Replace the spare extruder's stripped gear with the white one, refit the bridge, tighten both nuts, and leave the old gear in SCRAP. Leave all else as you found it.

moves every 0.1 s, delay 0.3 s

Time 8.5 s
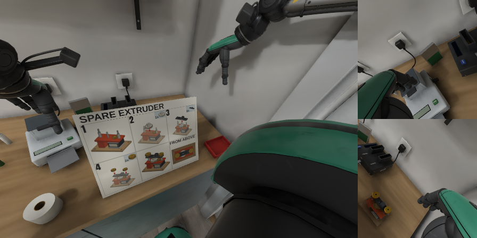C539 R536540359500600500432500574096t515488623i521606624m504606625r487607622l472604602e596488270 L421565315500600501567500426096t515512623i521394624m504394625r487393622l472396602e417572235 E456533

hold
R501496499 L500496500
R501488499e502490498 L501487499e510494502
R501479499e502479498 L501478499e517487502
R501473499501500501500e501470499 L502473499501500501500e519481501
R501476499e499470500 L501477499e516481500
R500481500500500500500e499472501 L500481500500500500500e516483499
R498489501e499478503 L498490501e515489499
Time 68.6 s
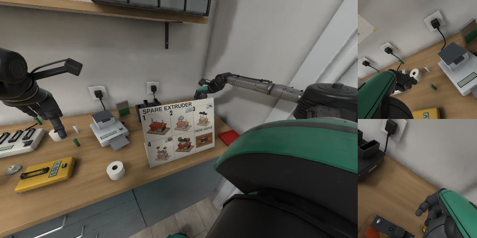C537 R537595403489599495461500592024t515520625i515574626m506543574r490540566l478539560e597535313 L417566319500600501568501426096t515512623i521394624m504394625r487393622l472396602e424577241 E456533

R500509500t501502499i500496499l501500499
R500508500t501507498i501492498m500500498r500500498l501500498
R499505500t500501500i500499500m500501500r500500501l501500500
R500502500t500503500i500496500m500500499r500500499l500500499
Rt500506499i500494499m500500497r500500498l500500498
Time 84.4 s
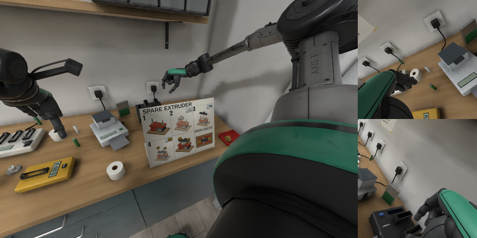C537 R491571395466594500414469540014t515526625i515568625m507543574r490540566l479539559e565498319 L417566319500600501568501426096t515512623i521394624m504394625r487393622l472396602e424577240 E456533

R497530473489483490500e481516513
R500525476490486491500e483514510
R501520481492488492500e486513508
R502516485494491494500e489511507
R502511489495494496500e493508505
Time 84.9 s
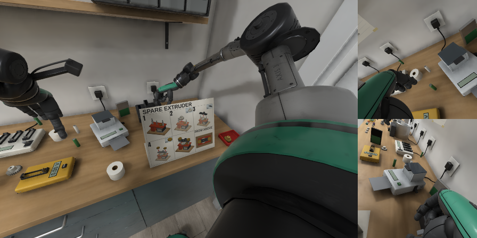C537 R487588379489595472401491510014t515526625i515568625m507543574r490540566l479539559e553506328 L417566319500600501568501426096t515512623i521394624m504394625r487393622l472396602e424577240 E456533

R501506494497496497500e494505503
hold
R500501499
hold
hold
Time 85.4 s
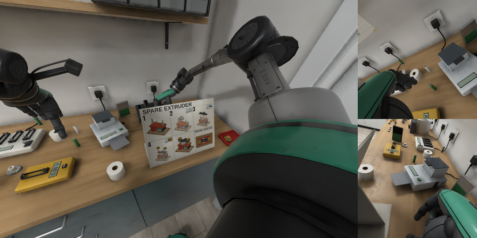C537 R488594373501593463400500498014t515526625i515568625m507543574r490540566l479539559e547511331 L417566319500600501568501426096t515512623i521394624m504394625r487393622l472396602e424577240 E456533

E501500
E514498
E539494
E572488
E605482
E632478
E649475
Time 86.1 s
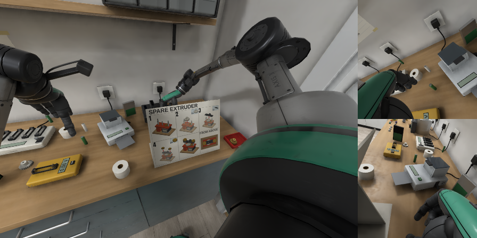C536 R499595373498593463400500505014t515526625i515568625m507543574r490540566l479539559e555511327 L424566325500600501562501421096t515512623i521394624m504394625r487393622l472396602e426577246 E461533

E655475
E647476
E628479
E597484
E561490
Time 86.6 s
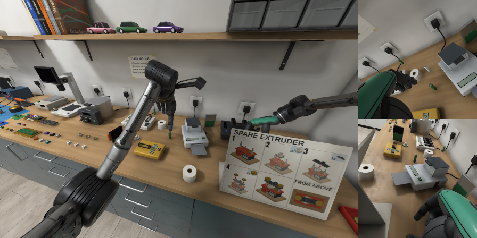C530 R600597333473593475432500573014t515526625i515568625m507543574r490540566l479539559e609513261 L513569351501600501490501400096t515512623i521394624m504394625r487393622l472396602e460580293 E505525

hold
hold
hold
hold
hold
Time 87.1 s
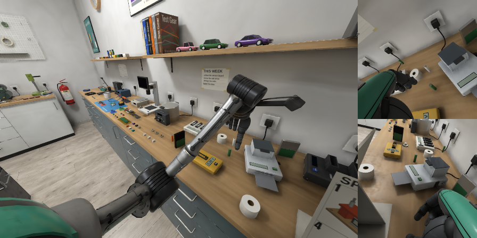C526 R630599294466593485460500592014t515526625i515568625m507543574r490540566l479539559e614515223 L554570339501600500457501410096t515512623i521394624m504394625r487393622l472396602e484581303 E525522

hold
L494499505500498500500e493498506
L487499511500496500500e485495512
L477499520500493500500e475493518
L469499526500492500500e468490520
L463499531500490500500e462487522
L460498534500488500500e462487519
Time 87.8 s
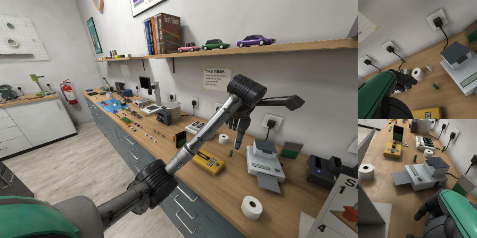C526 R630599293466593485461500592014t515526625i515568625m507543574r490540566l479539559e614515222 L552570341501600501459501409096t515512623i521394624m504394625r487393622l472396602e481580305 E525522

L458498535499488500500e468491513
L458498535499488500500
L459498535500488500500
L459499534500488501500
L463499531500489501500
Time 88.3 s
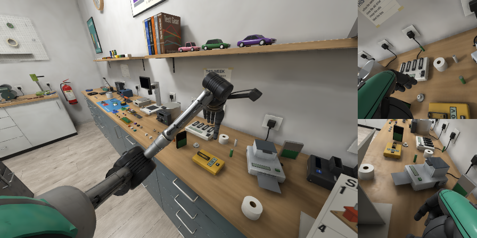C526 R630598293466593485461500592014t515526625i515568625m507543574r490540566l479539559e614515222 L534570357500600500476500403096t515512623i521394624m504394625r487393622l472396602e465575314 E525522

L468499527500490500500
L476499520501493500500
L484499513501495500500
L492499507
hold
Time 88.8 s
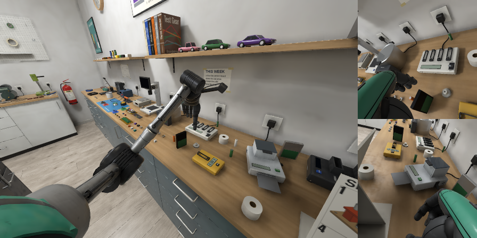C526 R630599293466593485461500592014t515526625i515568625m507543574r490540566l479539559e614515222 L515569373500600499496499400096t515512623i521394624m504394625r487393622l472396602e455573316 E525522

hold
L500500499
hold
R501498500501501500500
R504496503503503500500
R508493506507506499500
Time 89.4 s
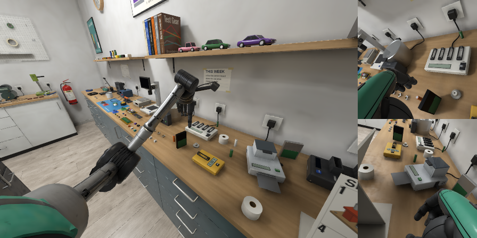C526 R630599293466593485461500592014t515526625i515568625m507543574r490540566l479539559e614515222 L511569377500600500500500400096t515512623i521394624m504394625r487393622l472396602e453573317 E525522

R512489509511510498500
R516484511514513497500e503495478
R521479513516517497500e503496475
R526475513518520497500e504498470
R530472512520523497500e505501465
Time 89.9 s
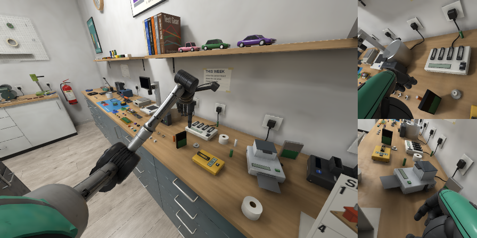C526 R634595297467594499470490595014t515526625i515568625m507543574r490540566l479539559e615514218 L511569377500600500500500400096t515512623i521394624m504394625r487393622l472396602e453573317 E525522

R533470510520526498500e504504462
R534471505519529499500e504509460
R534472501517531501500e504514460
R531476497515531504500e503518460
R527482493511531506500e502521464
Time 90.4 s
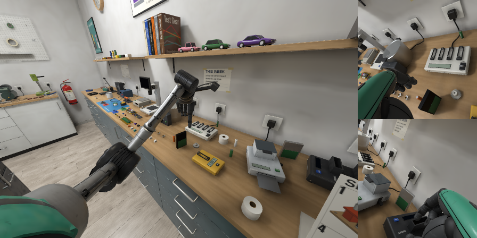C526 R650582304480589540507460592014t515526625i515568625m507543574r490540566l479539559e616514203 L511569377500600500500500400096t515512623i521394624m504394625r487393622l472396602e453573317 E525522

R522490490507529508500
R515496488502527510500
R507501488499524511500e502532478
R498505489496521512500e502533483
R490509490493517512500e502532489
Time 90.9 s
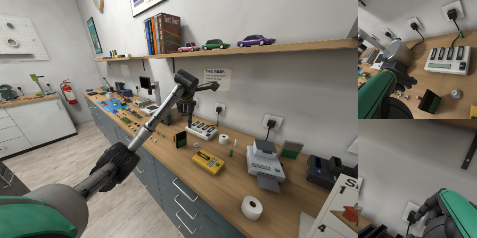C526 R665572302500579562554448566014t515526625i515568625m507543574r490540566l479539559e618523184 L511569377500600500500500400096t515512623i521394624m504394625r487393622l472396602e453573317 E525522

R484509491490514511500e502528495
R480509492488510511500e502525499
R477507492487507510500e502523503 Le501500500
R475506492487505509500e502521505 Le500501500
R473503492488503508500e502517508
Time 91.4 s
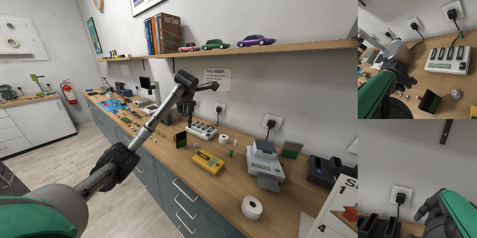C526 R661576296502585552582468548014t515526625i515568625m507543574r490540566l479539559e618538176 L511569377500600500500500400096t515512623i521394624m504394625r487393622l472396602e453573317 E525522

R471500493488501507500
R471500493488500506500
R477498494490499504500
R481498495492499503500
R486498496494499502500
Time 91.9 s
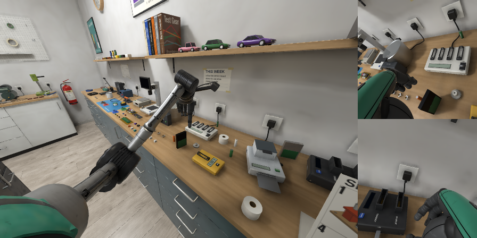C526 R647578292492594534588490547014t515526625i515568625m507543574r490540566l479539559e620547179 L511569377500600500500500400096t515512623i521394624m504394625r487393622l472396602e453573317 E525522

R490498497496499502500e501502504
R495498498
R498499499
hold
hold
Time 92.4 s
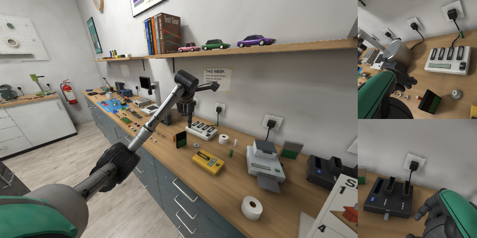C526 R639578289487597523587500549014t515526625i515568625m507543574r490540566l479539559e620552183 L511569377500600500500500400096t515512623i521394624m504394625r487393622l472396602e453573317 E525522

hold
B501504502
B504512506
B508523510
B512533515
B515543519
B517551523
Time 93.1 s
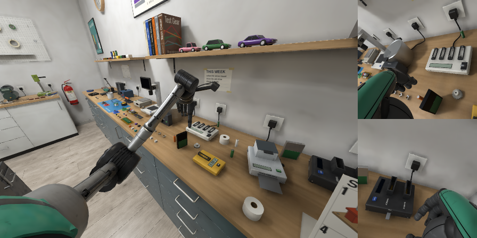C526 R638578290487596523587500549014t515526625i515568625m507543574r490540566l479539559e619552184 L511569377500600501500501400096t515512623i521394624m504394625r487393622l472396602e452573318 E525522

B519558526
B521562528
B522566530
B522568531
B522568531
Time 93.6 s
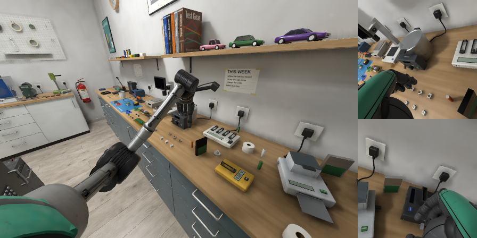C526 R639578289487596523587500549014t515526625i515568625m507543574r490540566l479539559e620552183 L511569377500600500500500400096t515512623i521394624m504394625r487393622l472396602e453573317 E525522

B522566529
B521562528
B519557526
B516549523
B514541518
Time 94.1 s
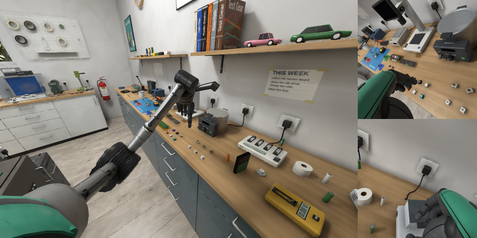C526 R639577289487597523587500549014t515526625i515568625m507543574r490540566l479539559e621552182 L511569377500600500500500400096t515512623i521394624m504394625r487393622l472396602e454573316 E525522

B511531514
B508522510
hold
hold
hold
